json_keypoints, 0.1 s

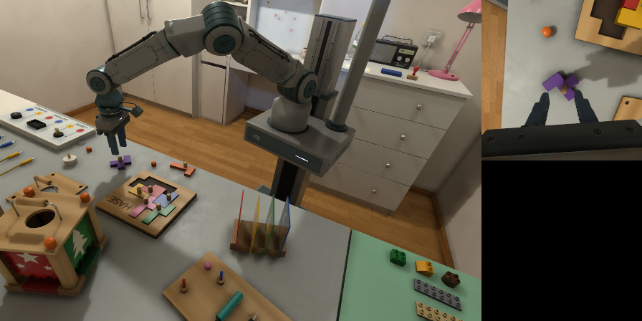R 575 -338 69, -1 0 -100, 86 51 -1, 40. Base. Camera 920 379 560, -68 -46 -58, -61 78 10
{"arm": {"points": [576.3, -338.2, 188.8, 549.5, -353.2, 69.0, 601.1, -322.4, 68.6]}, "base": [0.0, 0.0, 0.000]}

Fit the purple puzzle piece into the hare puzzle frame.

{"arm": {"points": [577.4, -338.3, 179.7, 550.0, -353.9, 60.0, 602.2, -324.0, 59.3]}, "base": [-0.1, 0.0, 0.000]}
